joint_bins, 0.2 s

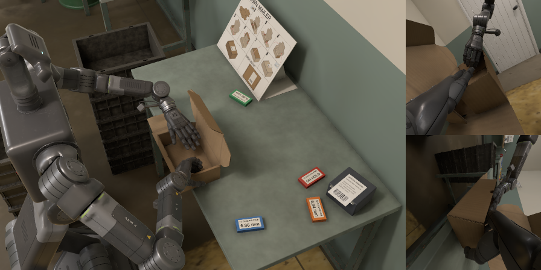R joints 41 46 -82 112 8 -32 -13, 427 -89 45, 73 -6 -68, 2 100 -6, 43, tips 15 20 124, 20 81 125, 5 74 125, -13 75 122, -28 77 109. L joints 31 35 -47 72 112 -58 -83, 433 114 8, -3 -42 -91, -16 90 -41, 28, tips 57 -104 74, 27 -144 96, 4 -150 106, -17 -144 98, -40 -123 85. Torso joints 374. Base. Camera 72 -1005 1415, 25 60 -76, 91 -41 -3

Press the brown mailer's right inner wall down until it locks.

128 128 128 128 128 128 128 111 128 128 128 128 128 128 127 128 128 128 128 128 128 128 128 130 127 126 124 129 123 134 77 128 128 128 128 128 128 128 128 128 128 128 128 128 128 128 128 128 128 128
